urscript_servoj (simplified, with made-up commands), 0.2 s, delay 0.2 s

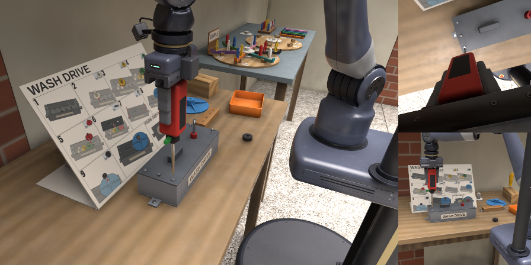R joints -51 38 60 0 82 51, 396 411 237, 1 0 -100, 0 -100 0, 42. Torso joints 496. Base. Camera 154 855 493, 33 -79 -51, -91 -41 4
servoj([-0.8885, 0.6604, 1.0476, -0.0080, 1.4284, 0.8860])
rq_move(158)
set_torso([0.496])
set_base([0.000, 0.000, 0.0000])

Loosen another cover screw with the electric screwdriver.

servoj([-0.8874, 0.6707, 1.0732, -0.0078, 1.3926, 0.8851])
rq_move(181)
